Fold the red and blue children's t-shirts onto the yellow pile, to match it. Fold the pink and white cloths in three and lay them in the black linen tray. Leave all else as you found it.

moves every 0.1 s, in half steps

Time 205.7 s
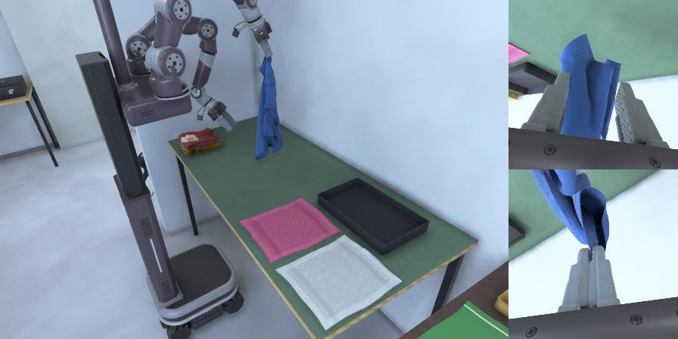C532 R511573597533591525483480596002e449484543 L463657606563576484525500597050e445547621

R490488509510518506500 L502504500500492498500
R490488509510518508500 L502506500500492498500
R489490507510518508500 L500506498500494498500
R490490509510518506500 L500504498501494498500
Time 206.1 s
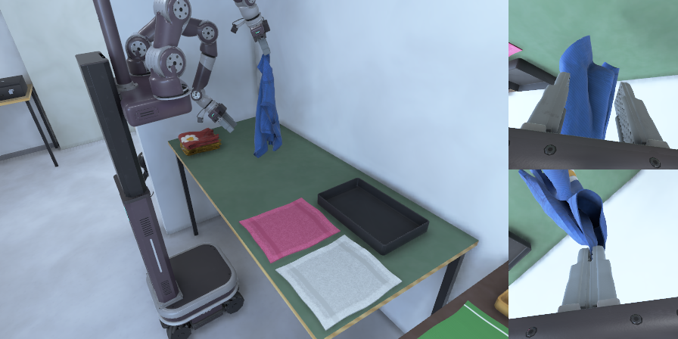C532 R509571600532591527497472596002e448483543 L464659606565575487520500598050e446550619

R490490509510518506500 L502504500501492498500
R490488509510518506500 L502504500500492498500
R490488509512518505500 L502504500500494498500
R490488511512518505500 L501506498500494498500
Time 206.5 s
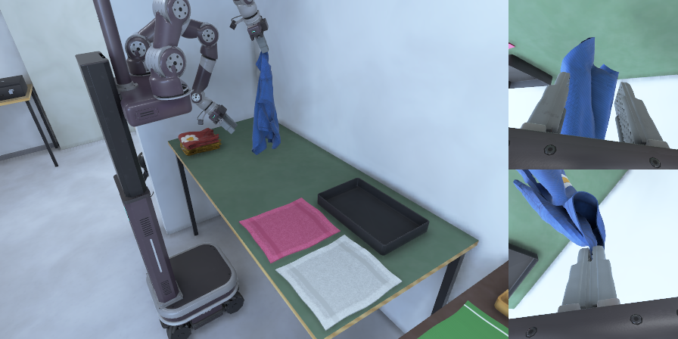C532 R508569602532590530512465593003e446483542 L464660606566574491515499599050e447552616

R490490509510518506500 L500506498500492500500
R492490508508518508500 L500504500500492500500
R492490508510520508500 L502504500500492498500
R490490509510520506500 L502504500500492498500
